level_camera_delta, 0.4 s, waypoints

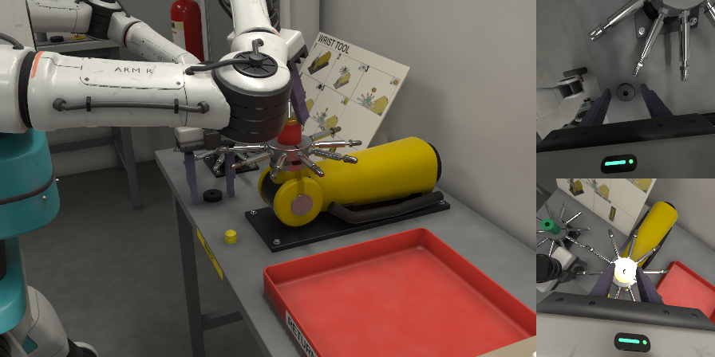R 30 340 971, 27 91 31, 76 0 -65, 48. L -136 565 1089, 0 100 0, 93 0 36, 70. Camera 581, -1 44 90, 100 3 0

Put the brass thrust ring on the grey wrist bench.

R500488500500500500490 L500488500500500500500
